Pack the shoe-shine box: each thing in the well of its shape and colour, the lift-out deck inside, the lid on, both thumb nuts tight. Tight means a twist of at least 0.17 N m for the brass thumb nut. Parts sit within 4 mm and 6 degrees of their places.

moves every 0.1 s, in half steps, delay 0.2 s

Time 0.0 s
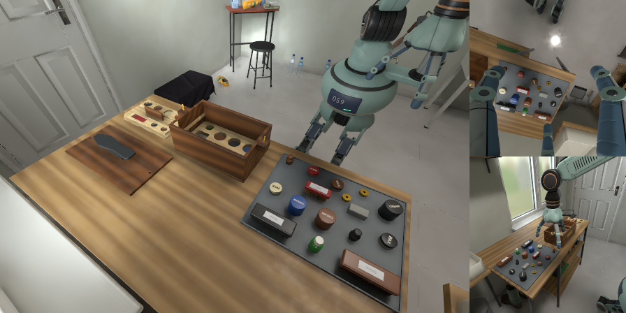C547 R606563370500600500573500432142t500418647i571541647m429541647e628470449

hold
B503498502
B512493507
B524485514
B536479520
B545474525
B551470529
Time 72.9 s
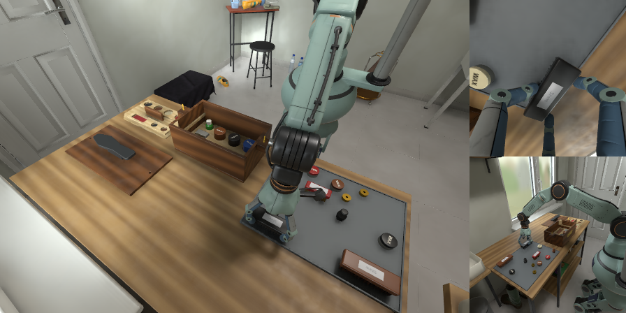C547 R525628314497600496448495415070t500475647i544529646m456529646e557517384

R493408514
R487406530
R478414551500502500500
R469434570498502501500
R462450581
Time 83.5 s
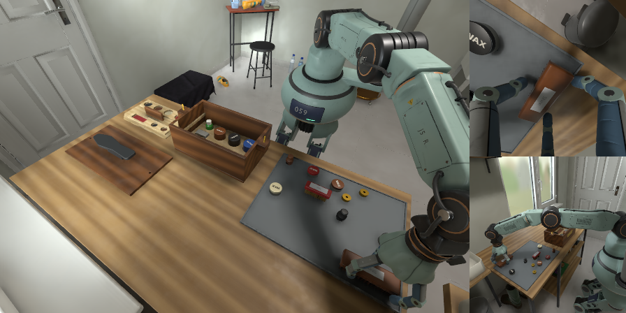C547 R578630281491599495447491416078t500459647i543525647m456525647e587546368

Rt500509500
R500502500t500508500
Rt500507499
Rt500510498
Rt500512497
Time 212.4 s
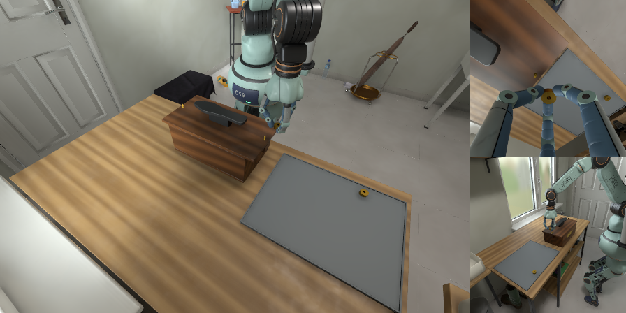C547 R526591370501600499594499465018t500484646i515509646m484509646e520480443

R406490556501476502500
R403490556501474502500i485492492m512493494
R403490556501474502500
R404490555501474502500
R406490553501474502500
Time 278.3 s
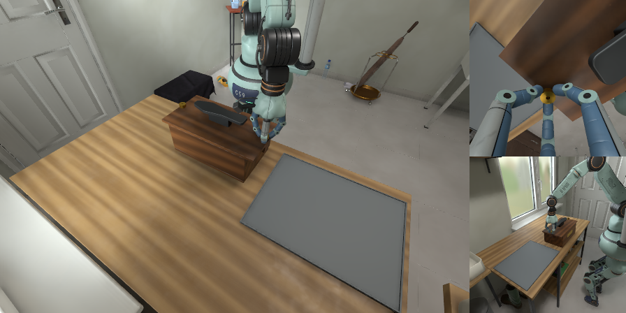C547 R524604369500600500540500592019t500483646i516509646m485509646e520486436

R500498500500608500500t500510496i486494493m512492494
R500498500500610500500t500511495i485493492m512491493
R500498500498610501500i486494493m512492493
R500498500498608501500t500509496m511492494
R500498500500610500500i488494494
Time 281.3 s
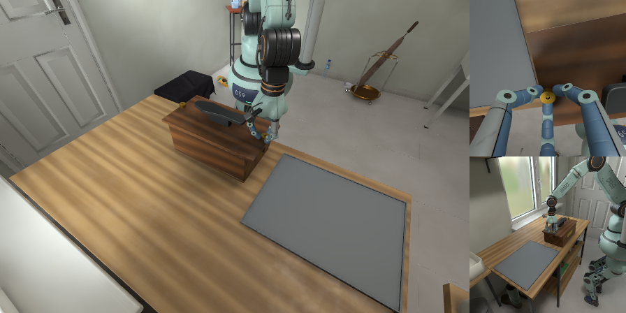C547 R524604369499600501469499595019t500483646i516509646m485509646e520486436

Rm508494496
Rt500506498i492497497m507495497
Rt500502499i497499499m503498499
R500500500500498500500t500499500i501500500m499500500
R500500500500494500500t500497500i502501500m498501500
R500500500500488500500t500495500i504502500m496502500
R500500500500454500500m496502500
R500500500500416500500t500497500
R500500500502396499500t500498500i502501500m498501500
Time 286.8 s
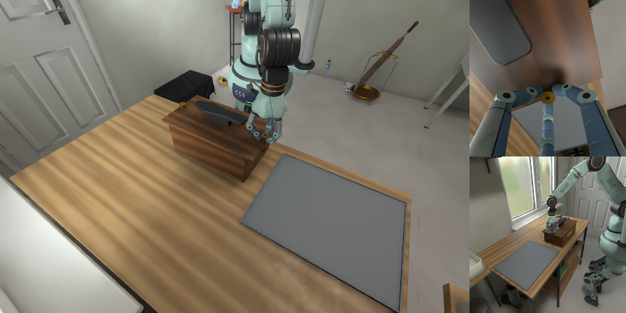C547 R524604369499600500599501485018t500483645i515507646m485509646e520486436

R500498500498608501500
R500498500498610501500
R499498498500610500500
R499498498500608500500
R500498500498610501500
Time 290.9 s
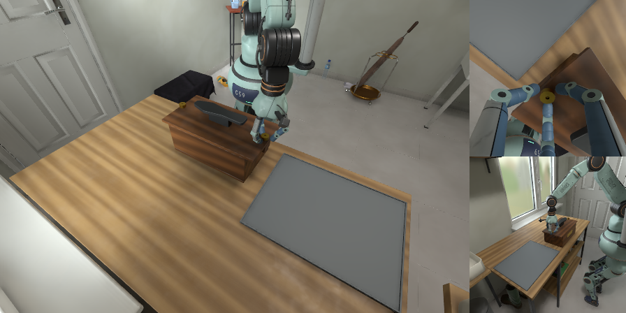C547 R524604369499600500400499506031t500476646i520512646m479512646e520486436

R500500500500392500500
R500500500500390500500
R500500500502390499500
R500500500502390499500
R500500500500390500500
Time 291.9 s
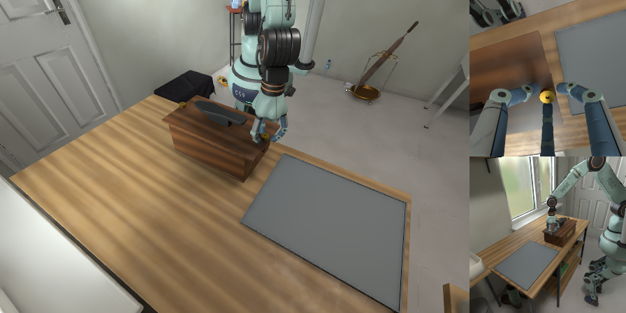C547 R524604369499600500542501409033t500475647i521512647m479512646e520486436

R500500500500390500500
R500500500502390499500
R500500500502392499500
R500500500500390500500
R500500500500390500500
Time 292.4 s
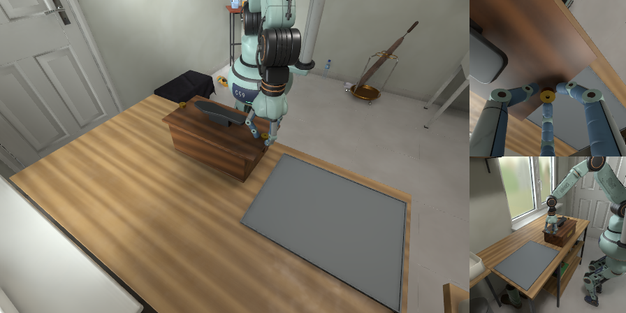C547 R524604369500600501599500489033t500475647i521512647m479512646e520486435

R500500500500390500500
R500500500500390500500
R500500500502388499500
R500500500502390499500
R500500500500396500500
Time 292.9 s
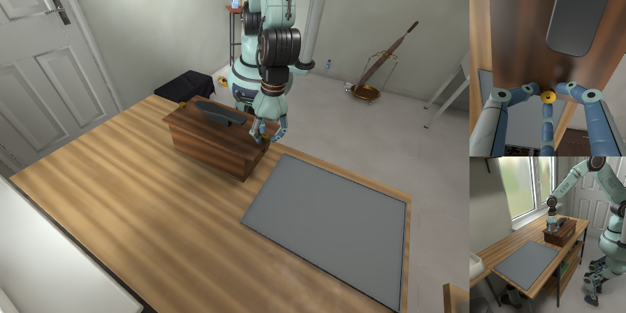C547 R524604369500600500561500579033t500475647i521512647m479512646e520486436

R500500500500432500500
hold
R500500500500496500500
hold
hold
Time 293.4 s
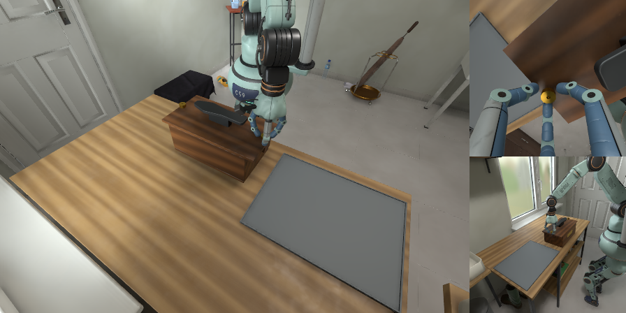C547 R524604369500600500514500599033t500475647i521512647m479512646e520486435

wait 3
R498502501
hold
R499500498
hold
hold
Rt500505500i495497500m504498500
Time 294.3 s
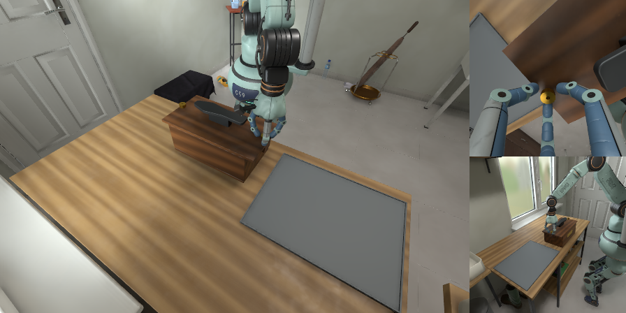C547 R524604369500600500514500599033t500475647i521512647m479512646e520486435

R501500502500502500500
R500500500500504500500t500505500i495497500m504498500
R500500500500506500500t500501500i498499499m501500500
R500500500500514500500t500505498i494497497m505497498
R500500500500530500500t500509496i489494494m511494495
R500500500500562500500t500511495i486492493m514492493
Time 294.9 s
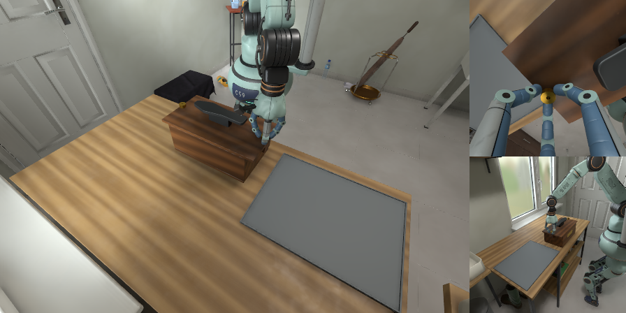C547 R524604369500600500518500598023t500480647i516510647m482510647e520486435

R500500500498592501500
R500500500498604501500i485493493m513492493
R500498500500608500500t500511495i484492492m514491492
R500498500500610500500
R500500500498610501500
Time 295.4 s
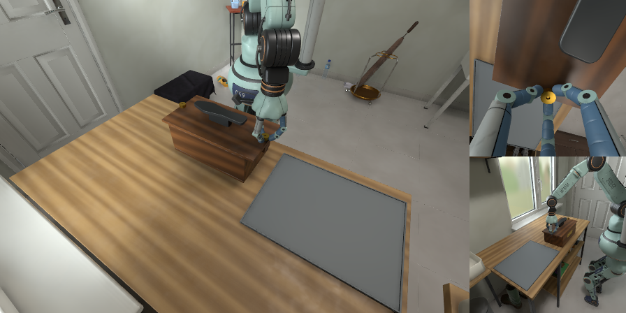C547 R524604369499600500579500562019t500483646i515508646m485509646e520486435

R500498500498608501500i484492491
R500498500500608500500
R500500497500608500500
R500498497500608500500
R500498500498608501500
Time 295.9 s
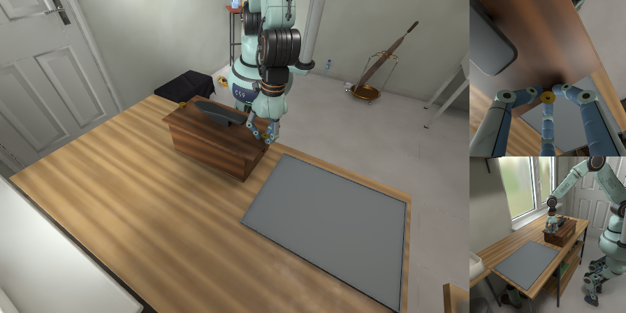C547 R524604369499600501594501465018t500483646i515508646m485509646e520486435

R500500500498608501500
R500498500498606501500
R499498498500608500500
R499498498499610498500i483493491m513493493
R500498500498608501500
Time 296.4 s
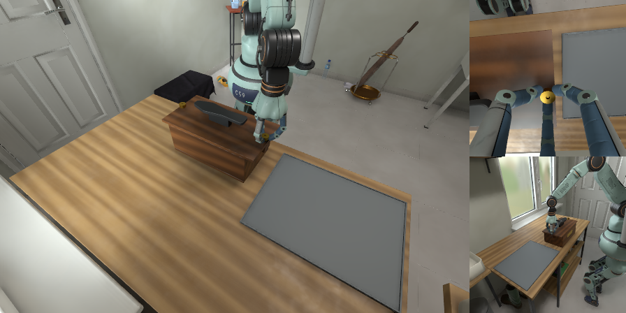C547 R524604369499600501520501402018t500483646i515508646m485508645e520486435

R500498500498608501500
R499498498498608501500
R499498498498608501500
R499498498498610501500
R499498498498608501500
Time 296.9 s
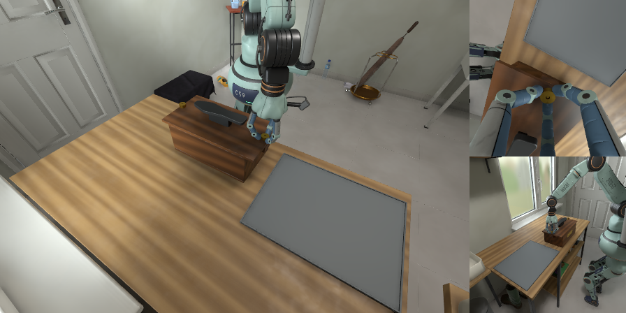C547 R524604369499600501427500432018t500482646i515508646m485508646e520486435

R499498498498610501500
R499498498497608500500
R499498498497608500500
R500498500500610500500
R500498500500608500500
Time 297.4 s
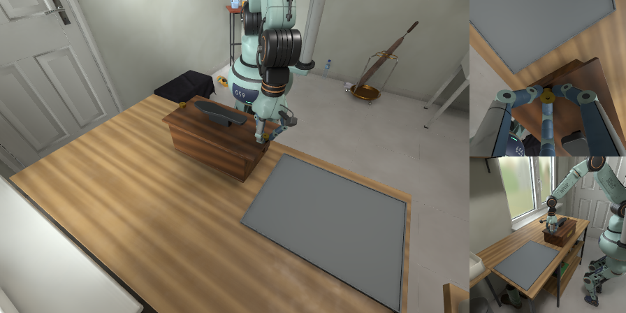C547 R524604369499600500403499526018t500483646i514508646m484508646e520486435

R499498498498608501500
R500498500498600501500
R500498500500562500500
R500498500500524500500
Ri485492492
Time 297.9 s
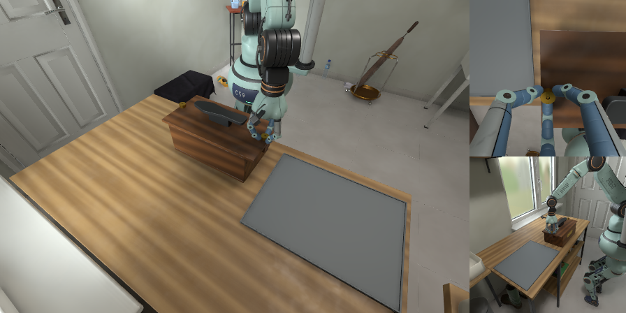C547 R524604369499600500465500594018t500483646i514509646m484509646e520486435

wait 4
R500496500
hold
hold
Rt500510496i485492492m514494493
Rt500508496i488493493m512495494
Rt500503499i495497498m505498498
R500498500500498500500t500499500i501500500m499500500
R500498500500494500500t500497500i502501500m498501500
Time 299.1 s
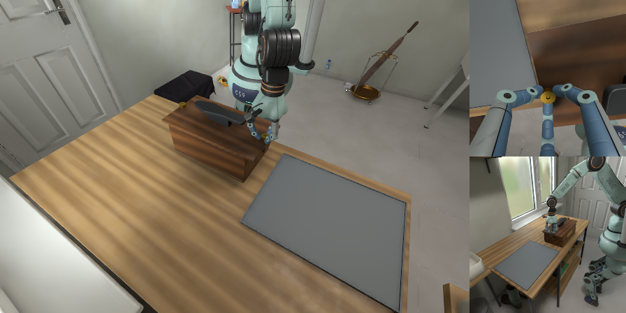C547 R524604369499600500469500595019t500483646i515509646m484509646e520486435

R500500500500486500500t500495500i504502500m496502500
R500500500500454500500
R498500501502416499500
R498500501502396499500t500498500i502502500
R500502500500390500500i502501500m499501500
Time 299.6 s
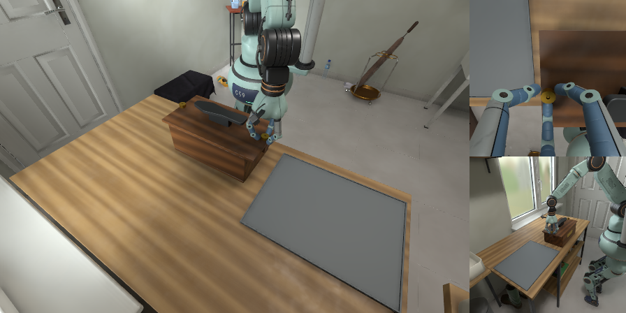C547 R524604369500600500438499579029t500477646i519511647m480511646e520486436

R500500500500392500500
R500500500502390499500t500499500
R500500500502388499500
R500500500500390500500
R500500500500390500500
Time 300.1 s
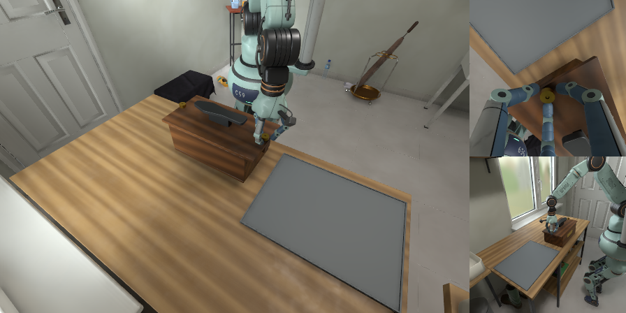C547 R524604369500600501401500488032t500476646i521512647m479512646e520486435

R500500500500390500500
R500500500502392499500
R500500500502390499500
R500500500500390500500
R500500500500392500500
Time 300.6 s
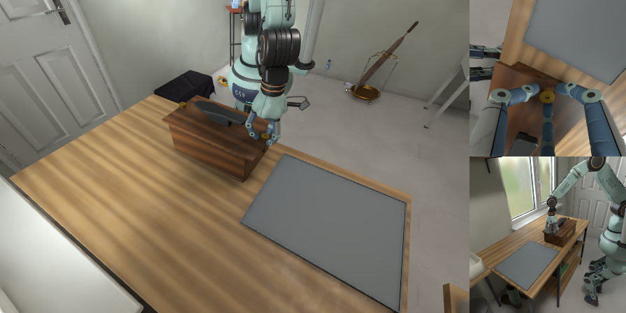C547 R524604369500600500460500408032t500476646i521512647m479512646e520486435

R500500500501390502500
R500500500503388500500
R500500500502392499500
R500500500502390499500
R500500500500390500500
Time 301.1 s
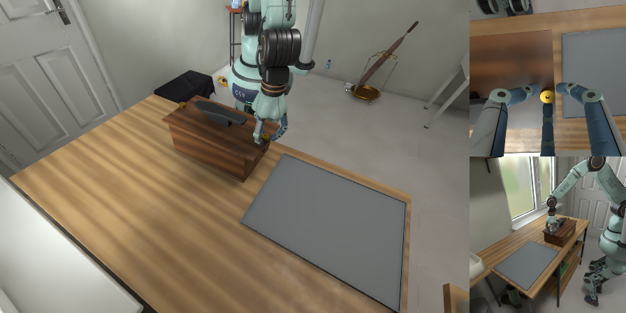C547 R524604369499600501557501418032t500476646i521512647m479512646e520486435

R500500500500390500500
R500500500500388500500
R500500500502390499500
R500500500502392499500
R500500500500390500500
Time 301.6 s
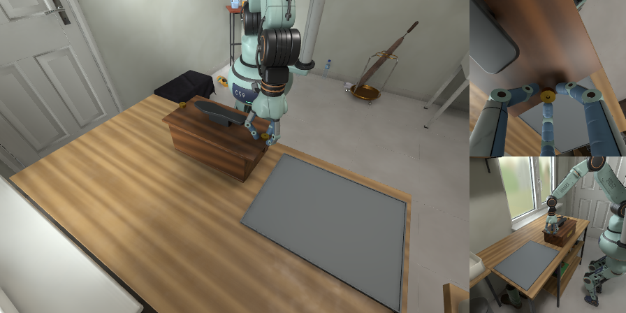C547 R524604369500600500600500508032t500476646i521512647m479512646e520486435

R500500500500390500500
R500500500500390500500
R500500500500390500500
R500500500500394500500
R500500500500426500500
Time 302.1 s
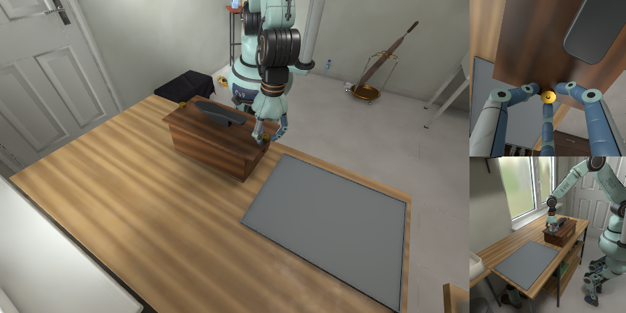C547 R524604369499600500545500589032t500476646i521512647m479512646e520486435

R500500500500470500500
hold
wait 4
R500502500
hold
hold
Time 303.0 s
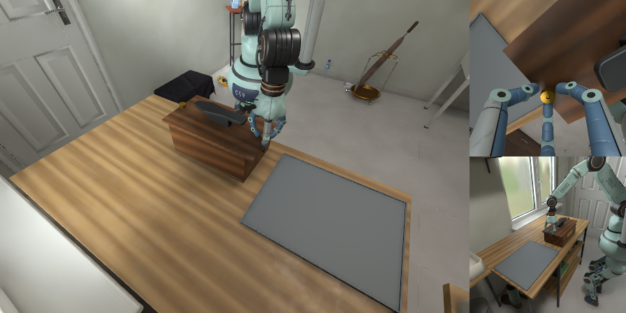C547 R524604369499600500514500599032t500476646i521512647m479512646e520486435

Rt500503500i497498500m502498500
R500500500500502500500t500506500i495498500m504497500
R500500500500504500500t500505498i493496497m507496497
R500500500500506500500t500512495i484491492m516491492
R500500500500514500500t500518491i477486485m523487486
R499500498500528500500t500517492i477487485m523487486
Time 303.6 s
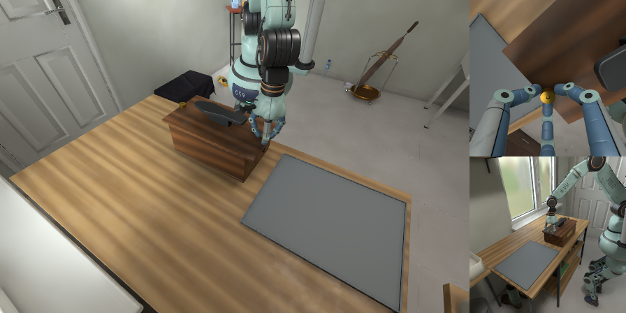C547 R524604369499600500516500599022t500481645i517510646m483509645e520486435

R499498498500560500500i478487486
R499498498500592500500m520486487
R499498498498606501500
R500498500498608501500
R500498500500608500500
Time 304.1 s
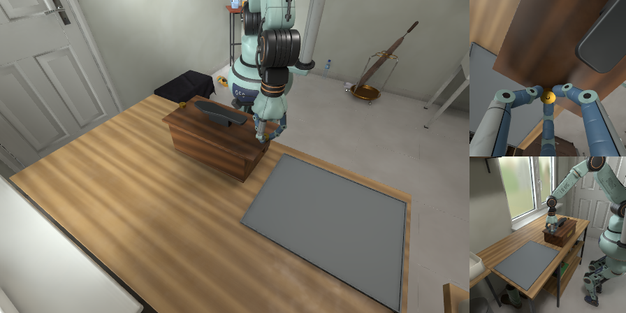C547 R524605369500600500565500576018t500484644i515509645m486510645e520486435

R499498498500610500500
R499498498498608501500
R499498498498608501500
R499498498500610500500
R499498498500608500500
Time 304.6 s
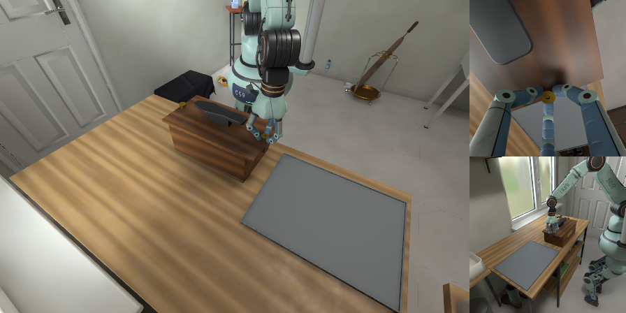C547 R524605369499600500599501486018t500483645i515508645m486509645e520486435

R500498500498608501500i477488486m519485487
R500498500498608501500
R500498500500610500500
R500498500499608498500
R500498500498610501500
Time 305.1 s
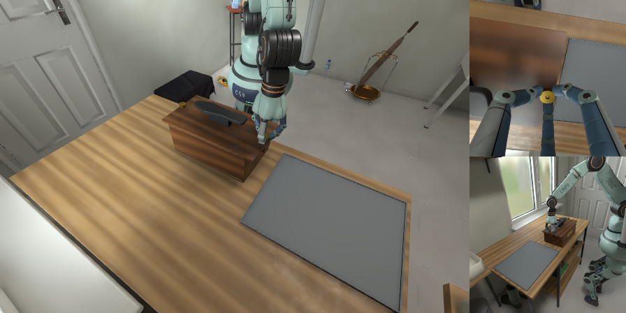C547 R524605369499600501541501409017t500483645i515508645m486509645e520486435

R498498501498610501500
R500498500498608501500
R500498500500608500500
R500498500500610500500
R500498500498602501500
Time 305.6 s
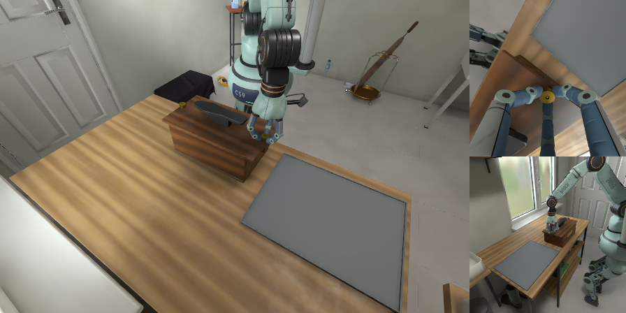C547 R524605369499600501443500418017t500483645i514508645m485508645e520486435

R500498500498578501500
R500498500498550501500
R500498500500538500500
R500498500500536500500
R500498500500538500500
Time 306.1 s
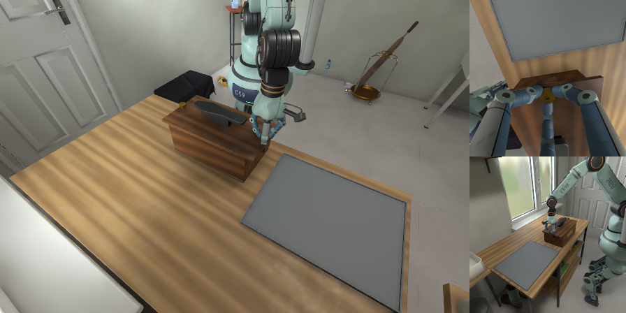C547 R524605369499600501403499476017t500483645i514508645m485508645e520486435

R500498500498536501500
R500498500498536501500
R500498500500536500500
R502498499500536500500t500517491i478490486m519484486
R502498499500536500500
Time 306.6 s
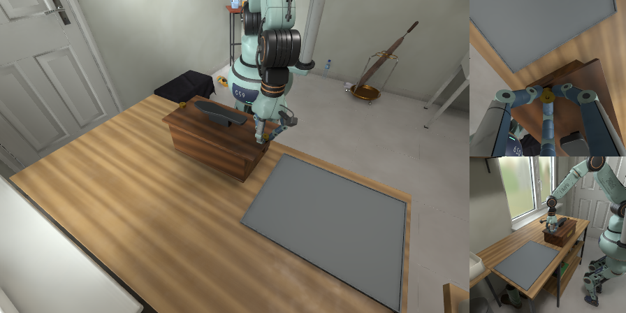C547 R524605369499600501400499510017t500483645i515507645m486509645e520486435

R502498499498526501500
R500498500498516501500
R499498498500514500500
R500498497500514500500i477491486m518482486
R500498497500512500500
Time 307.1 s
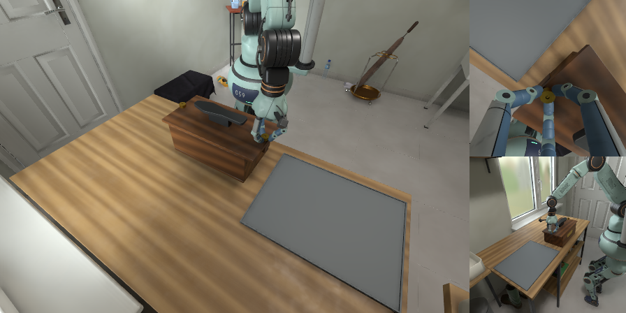C547 R524605369499600500406499534017t500483645i515507645m486510645e520486435

R500498497500512500500
R500498497500512500500
R500500500500496500500
Ri477492486m517481486
hold
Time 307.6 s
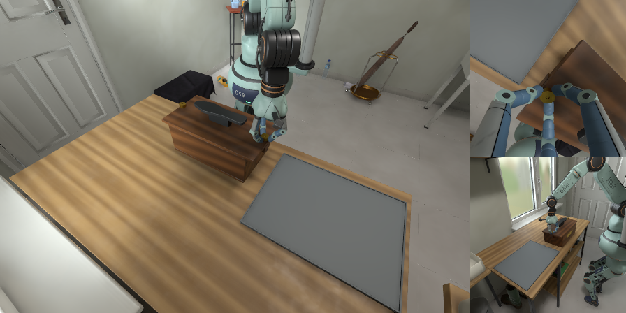C547 R524605369499600501410499543017t500483645i515507645m486510645e520486435

hold
hold
R500500500500512500500
R500500500500520500500
R500500500500514500500
hold
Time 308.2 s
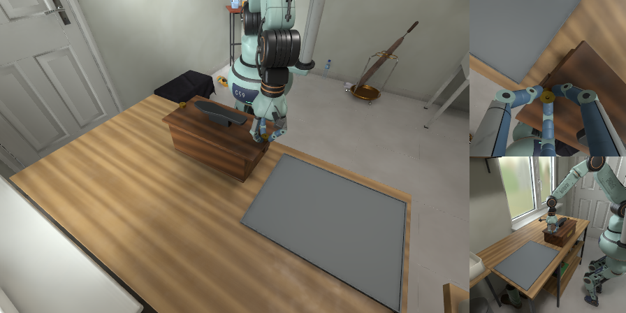C547 R524605369499600501410499544018t500483645i515507645m486509645e520486435

Ri476493486m517481486
hold
R499500498500504500500
R499500498500512500500
R500500497500518500500
R500500497500514500500
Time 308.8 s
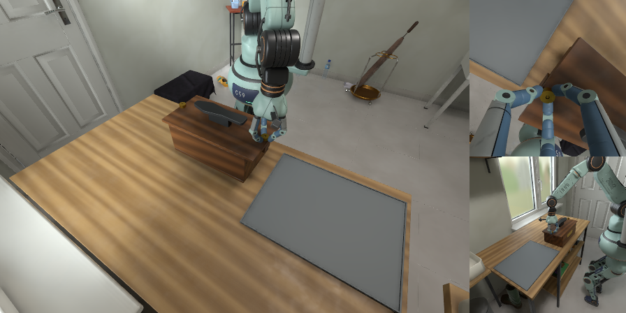C547 R524605369500600501413499549018t500483645i515507645m486508645e520486435

hold
R499500498
hold
Rt500513493i482493490m514487490
Rt500504498i493498497m506500498
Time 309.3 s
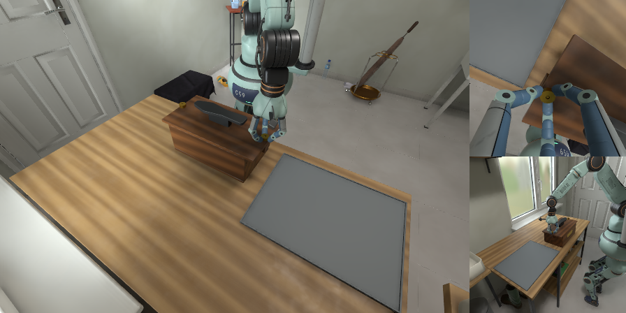C547 R524605369500600501416499555017t500483645i515507645m484504644e520486435

Rt500498500i501500500m500504501
Rt500496500i502501500m498505501
Rt500495500i503502500m497506500
Rt500491501i507506500m494508500
Ri506505501m493508501
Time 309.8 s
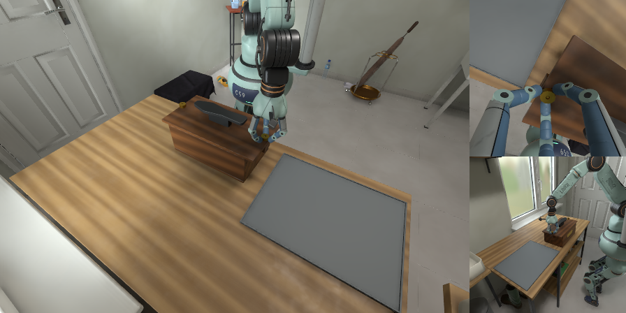C547 R524605369500600501417499555024t500479645i518508646m482508645e520486435

Rt500496501m495504501
Rt500499501i503502501
Ri502502501
Ri503502501
Ri503503501
R500500500
hold
R500498500t500499500i502502501
R500482500
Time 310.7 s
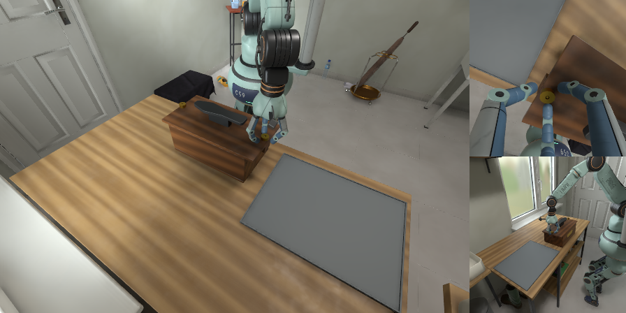C547 R524605369500600501417499555039t500473647i524514646m476514646e520486435

R500460500
R500434500i499499500
R500418500
R500414500
R501422502
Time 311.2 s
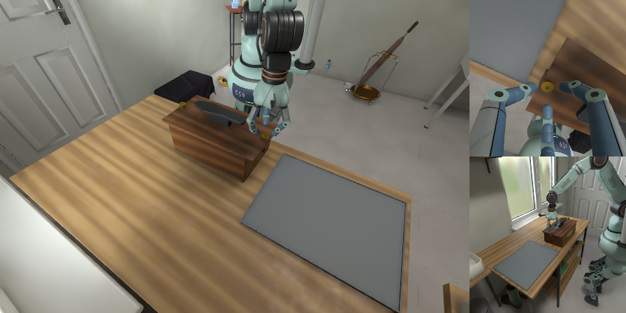C547 R524592369500600500417500555041t500472647i525515647m476514646e520481441

R500440500
R502460499501500502500
R502480499
hold
hold
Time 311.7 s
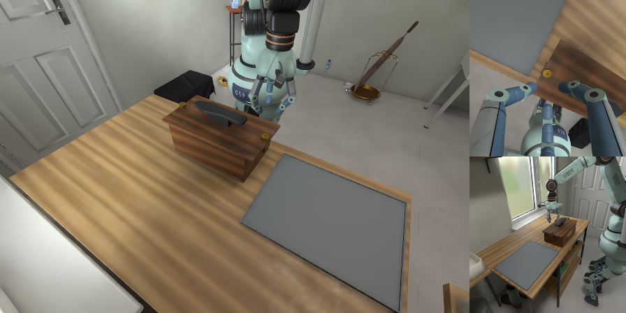C547 R524577369499600501417499555040t500472647i525514647m476514646e520477447

R498500501
hold
R500500500
hold
hold
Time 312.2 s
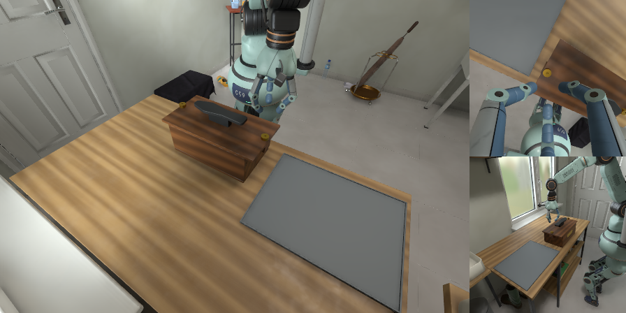C547 R524577369499600501417499555040t500472647i525514647m476514646e520477447

hold
hold
hold
hold
hold
